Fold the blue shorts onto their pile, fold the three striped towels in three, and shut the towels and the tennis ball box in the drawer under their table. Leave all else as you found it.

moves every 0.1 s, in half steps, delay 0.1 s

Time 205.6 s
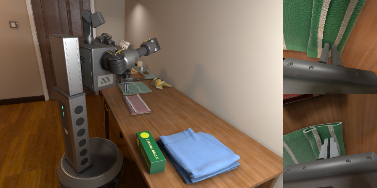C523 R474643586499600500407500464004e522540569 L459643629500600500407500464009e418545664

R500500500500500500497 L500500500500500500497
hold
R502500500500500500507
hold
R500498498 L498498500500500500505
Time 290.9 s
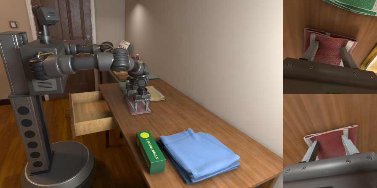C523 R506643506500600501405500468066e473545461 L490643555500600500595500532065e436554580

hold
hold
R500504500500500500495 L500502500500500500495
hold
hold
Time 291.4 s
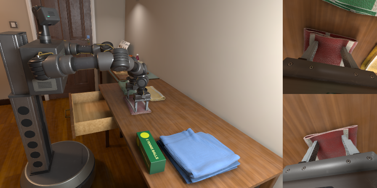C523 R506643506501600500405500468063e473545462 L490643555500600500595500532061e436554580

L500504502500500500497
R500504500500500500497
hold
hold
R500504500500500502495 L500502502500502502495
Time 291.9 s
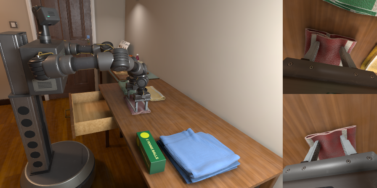C523 R506643506501600500405501468058e473545462 L490643555501600500595499532058e436554580

hold
R500504500500500500497 L500504500500500500497
R500502500500500500490
hold
R500504500500500500509
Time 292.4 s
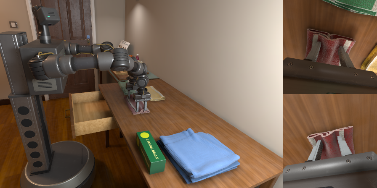C523 R506643506500600500405500468043e473545462 L490643555500600500595500532051e436554580

R500504500500500500503 L500502500502500500495
hold
hold
hold
R500504500500500500495 L500504502500500502495
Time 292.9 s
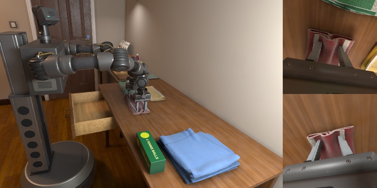C523 R506643506500600500405500468047e473546462 L490643555500600500595499532046e436554579

hold
R498504500500500500497 L500504500500500500497
hold
hold
hold
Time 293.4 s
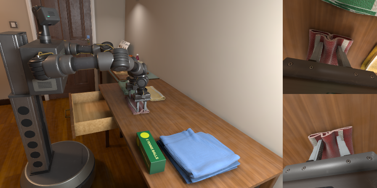C523 R506643506501600500405501468039e473545462 L490643555500600500595500532038e436554579

R500504500500500502495 L500502500500500500495
hold
R500504500500500500497 L500504502500500500497
hold
hold
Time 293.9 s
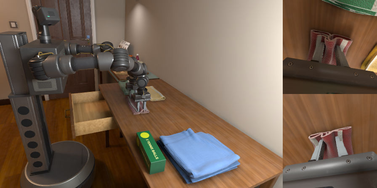C523 R506643506500600500405500468032e473546462 L490643555501600500595499532031e436554580

hold
R500504500500500500495 L500504502500500502495
hold
R500502500500500500497
hold
R500504500500500502495 L500504500500500500495
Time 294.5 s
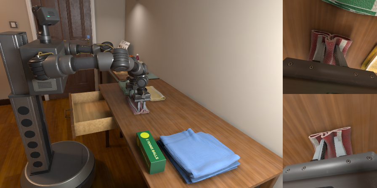C523 R506643506501600500405501468025e473546462 L490643555500600500595500532027e436554579

hold
L502504502500500500497
hold
hold
hold
R502504500500500500495 L500504502500500500495
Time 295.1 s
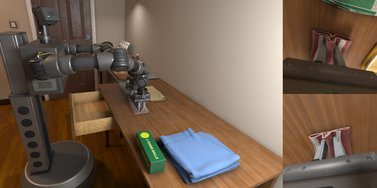C523 R506643506500600500405500468021e473546462 L490643555500600500595500532021e436554579

hold
L500504502500498500495
R500502500500500500496
hold
hold
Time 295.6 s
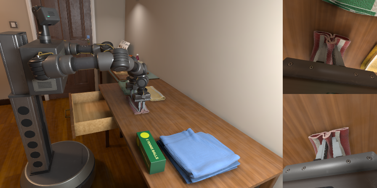C523 R506643506500600500405500468015e473546462 L490643555501600500595500532015e436554580

R502504500500500500495 L500506502500500500495
hold
L500506502500500502505
hold
R502504500500498500496
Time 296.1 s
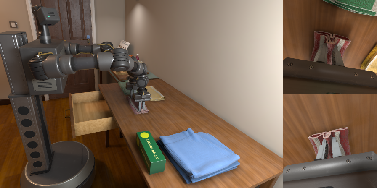C523 R506643506500600500405500468013e473546462 L490643555500600500595500532014e436554580

hold
R500502500500500500500
hold
hold
hold
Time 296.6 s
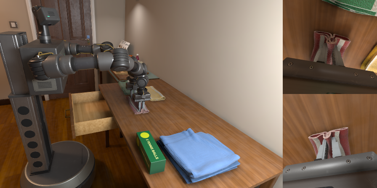C523 R506643506500600500405500468012e473546462 L490643555500600500595500532014e436554580

R502494500 L500496502
R502484500 L500486500
R500474500 L500474502
R498466500 L498466502
R492462501 L491464503
R485466504 L483466503
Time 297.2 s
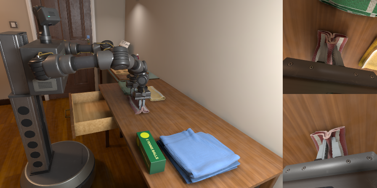C523 R506637506500600500405500468012e472541460 L490637555500600500595500532014e436549581

R479470507 L477468506
R472472508 L472470508500500500500e492466535
R472478508 L472478508e491466531
R477484504 L477484504e492474523
R488492502 L488492502e496488512
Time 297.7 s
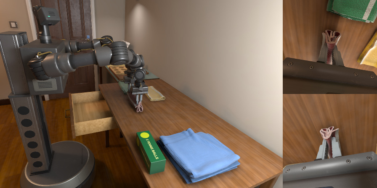C523 R501630508500600500405500468012e471537459 L484630556500600500595500532014e435543589

Le497492504
hold
hold
hold
hold
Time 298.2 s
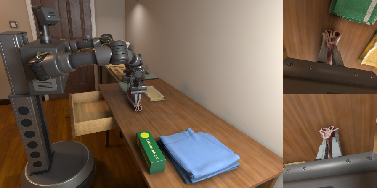C523 R499629508500600500405500468012e471536458 L483629557500600500595500532014e434541590

hold
hold
hold
hold
B496500501
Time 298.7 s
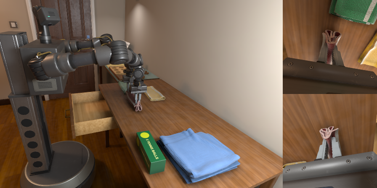C523 R499629508500600500405500468012e471536458 L483629557500600500595500532014e434541590

B486500506
B471500512
B457499518
B449499522
L488492500 B445499523
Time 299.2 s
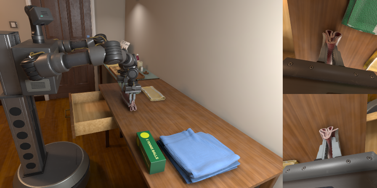C523 R486630510499600500407499464012e461536459 L468630558499600500593501536014e420541589

B446499522
B450499521
R504504501500498500505 B462499515
L504502501 B475500509
B490500503
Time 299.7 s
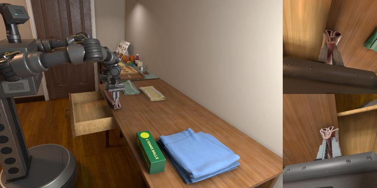C523 R459629512501600500410501457012e438536459 L437629559501600500590500543014e385541586

R506504499500500502500
R506506501
hold
hold
hold
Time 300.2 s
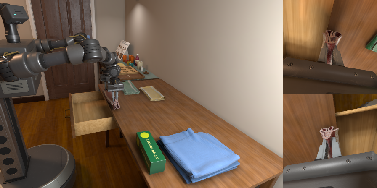C523 R459629512500600500410500457012e437536459 L437629559500600500590500543014e385541586

hold
hold
hold
hold
hold
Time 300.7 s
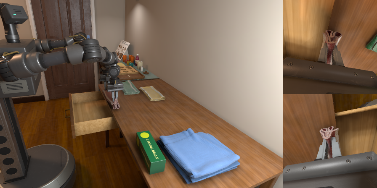C523 R459629512500600500410500457012e437536459 L437629559500600500590500543014e385541586

hold
hold
R485500508500500498500 L485500508500500498500
R465498517503500496500 L469498517503500496500
R446498524503502494500 L451498526503502494500
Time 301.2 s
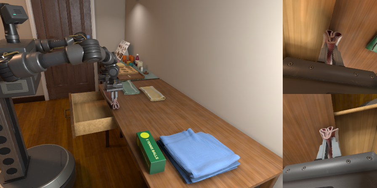C523 R457629513501600500409501458012e437536459 L435629559501600500591499542014e384540588

R435498528503502492500 L440498533503502492500
R431500527504502490500 L436500532504502490500
R431500527506502491500 L436500530503502492500
R433500526505502493500 L439500527505502493500
R433500524505502493500 L439500525505502493500
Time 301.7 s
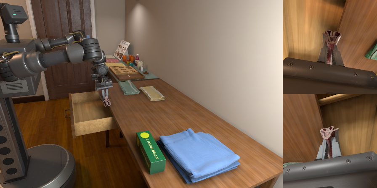C523 R438629521509599504409510460012e436535463 L418629569509599504591490540013e375537609

R436502522506502489500e488492535 L438502522506502489500e469488544
R434508522507502485500e485492544 L436508522507502485500e469490540
R434518520507500481500 L434518522509502483505
R436530520509500479500 L436530522509500481500
R441540517509500479500 L441542517509500479500
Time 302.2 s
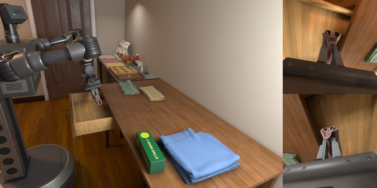C523 R421633527524597510411526462012e433536476 L401633575524597510589474538013e369538618

R449546512509500481500 L447548514509500481500
R461550506509500481500e460520583 L459550505509500481500
R469554501509500481500e456520582 L470552499509500481500e534536463
R478560500507500483500e460542572 L478560498509500483500e543538448
R482566497507500485500e465564563 L484566499508500485500e541554446
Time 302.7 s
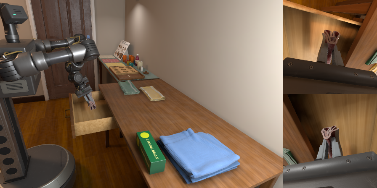C523 R411646529538591517416542465012e426541493 L391646577538591516584458535013e373546616

R490556498506500487500 L490558500506500487500e527558460
R494544499504500490500 L494544499504500490500
R498524500503500494500 L496524499503500494500
hold
hold
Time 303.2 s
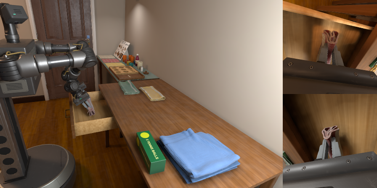C523 R409657529546587520420550466012e420554504 L389657577546587519580450534013e379558606

hold
hold
hold
hold
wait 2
R500508500500500498500 L502508500500500498500
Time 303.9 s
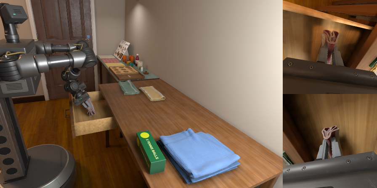C523 R409657529546587520420550466012e420554504 L389657576546587519580450534013e379558606

R500518500501500496500 L502518500501500496500
R504526503 L504526503503500496500
R508526503501500496500 L507526505503500496500
R519520507503500494500 L519520509503500494500
R528514513503500494500 L528514513
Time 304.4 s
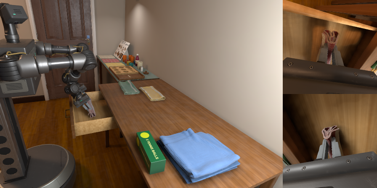C523 R410662529547586520421551467012e419559505 L390662577547586520579448533013e379564606

R532510515 L532508515501500496500
R532506515503500496500e518512479 L532506515501500496500
R532504513e524518467 L532504513e479514531
R531504511e523514469 L532504513e474520536
R527502510 L527504510e479516531
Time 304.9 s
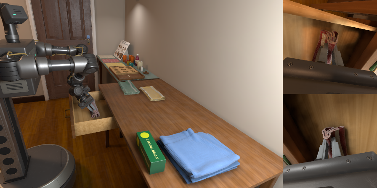C523 R419665533550584521423555468011e424564498 L399664581550584521578446533013e373568616

R519502507 L517502509
R510500504 L508500503
L502498500500500498500
L500500500
hold
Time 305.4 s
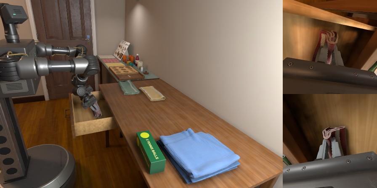C523 R422665534550584522423555468011e425564496 L403665582550584521577446533013e371569618

hold
hold
L500498500
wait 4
R500500500
hold
hold
R496506499498500502500 L496506499500500502500
R492510497497500504500 L492512497499500504500
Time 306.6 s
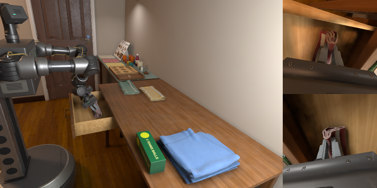C523 R422665534550584522423555467011e425564496 L402665582550584521577446533013e371569618

R490512496497500506500 L490512496497500506500
R488512496496500510500 L489510494497500508500
R487510496496500512500 L487510494494500509500
R487508494496500510500 L487510494494500511500
R490506496497500508500
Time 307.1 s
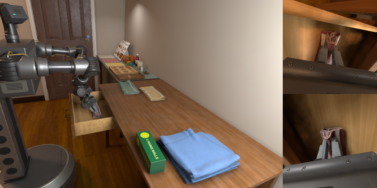C523 R419668533544588519419548466011e427566494 L399668581544588518581452534013e370570620

hold
L498500500
L498500500500500502500
hold
hold
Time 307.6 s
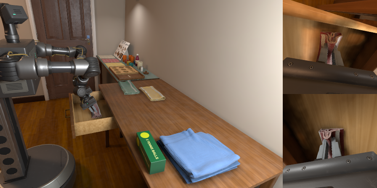C523 R419669533542589518418545465011e427566494 L399669581542589518582455535013e370570620

R502502500497500506500 L502502500497500506500
R502504500494500511500 L502504500496500512500
R502506500493500517500 L502506500493500517500
R500506500492500523505 L502506500490500523500
R502506500490500525500 L502506500488500524500
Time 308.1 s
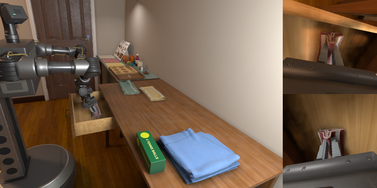C523 R419670533534593514414536464011e430565489 L399670581533593515586464536013e369569621

R502506500488500524500 L500506500488500524500
R500506500490500523500 L498506500488500522500
R498506500490500523500 L500506500490500523500
R498506498490500525500 L500506500490500525500e507492493
R500506498490500523500 L498506500490500525500
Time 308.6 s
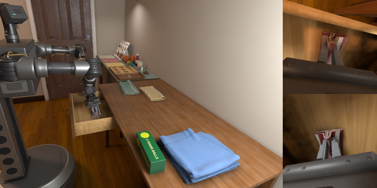C523 R419671533513599506409514462011e432566485 L399671581513599505591486538013e369567622

R500506500491500519500 L498508500491500519500
R500506500492500513500 L498508502494500513500
R500506500495500507500 L498506502497500508500
hold
R500504498500500502500
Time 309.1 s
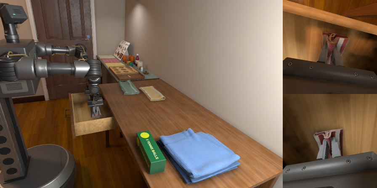C523 R419672533500600500408500461011e431566485 L399671581501600500592499539013e369567621

hold
hold
R500504500500500500508
Re497494508
R500504500498500500510 L498506502500500502510
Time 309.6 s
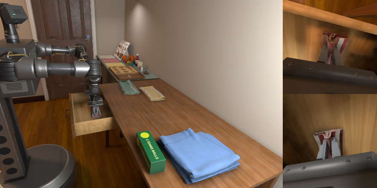C523 R419672533500600501408500461012e432566485 L399671581501600500592500539013e369567621

R500504498498500500506 L498506502500500502505
hold
hold
hold
hold
R500502500500500498509 L500506502502500500508
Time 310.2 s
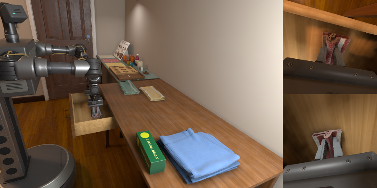C523 R419672533499600500408500461018e431565486 L399672581500600499592500539018e369567621

hold
R500504498
hold
R502502500498500500508 L500504500500500500508
R502502500
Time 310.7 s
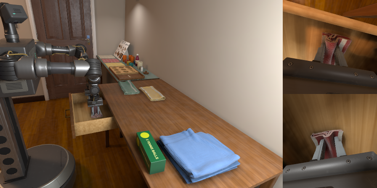C523 R419672533500600500408500461035e431566486 L399672581500600500592500539034e369567621

R502504498500502500508 L500502500500500500508
L500502500
R502506498500500500508 L500504500502500500508
hold
R502504500500500498508 L500502500500500500508
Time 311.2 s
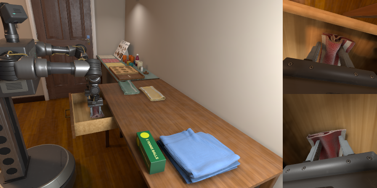C523 R419672533499600500408499461050e431566486 L399673581500600500592500539050e370568620

R502504500 L500502502
R502506500498500500508 L500504502500500500508
hold
hold
hold
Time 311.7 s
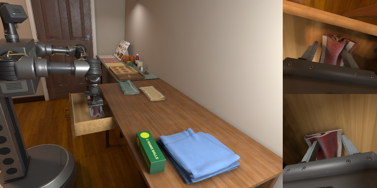C523 R419673533500600500408500461066e431566486 L399673581500600500592500539066e370568620

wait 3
L502502500
hold
L500504500
R502506498500502500506 L500504500500500500506
hold
R504504499500500500519 L502502502500500500519
L504502503
R506506501498500500513 L506502503500500502512
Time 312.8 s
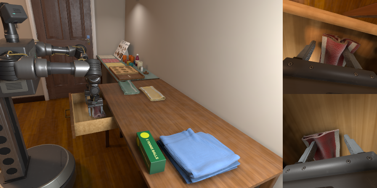C523 R419673533500600501408500461085e431566486 L399673581501600500592499539085e369568620

R506506501 L506502503
R506504501500500500513 L506502503500500500513
R508504501 L504502503
L504502503
R504506501
